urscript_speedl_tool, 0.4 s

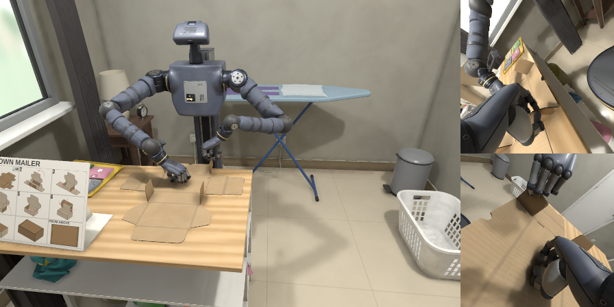R -257 749 1130, 1 100 -1, 99 -1 -12, 1, tips 18 35 104, 19 60 104, 7 43 72, -10 41 64, -21 39 58. L -116 688 1222, -2 99 -17, 99 0 -12, 0, tips 18 -37 106, 19 -51 108, 6 -44 67, -10 -40 60, -21 -40 54. Base. Camera 745, -2 47 88, 100 3 0

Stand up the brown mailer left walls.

speedl(in_tool([0.000, 0.000, 0.000, 0.00, 0.00, 0.00]), a=5) # right
rq_move(241) # right
set_thumb([0.000, 0.000, 0.000]) # right
set_index([0.000, 0.000, 0.000]) # right
set_middle([0.000, 0.000, 0.000]) # right
set_ring([0.000, 0.000, 0.000]) # right
set_little([0.000, 0.000, 0.000]) # right
speedl(in_tool([-0.108, 0.001, -0.003, 0.00, 0.00, 0.00]), a=5) # left
rq_move(255) # left
set_thumb([0.000, 0.000, 0.000]) # left
set_index([0.000, 0.000, 0.000]) # left
set_middle([0.000, 0.000, -0.004]) # left
set_ring([0.000, -0.002, -0.003]) # left
set_little([-0.001, 0.000, -0.003]) # left
set_base([0.000, 0.000, 0.000])
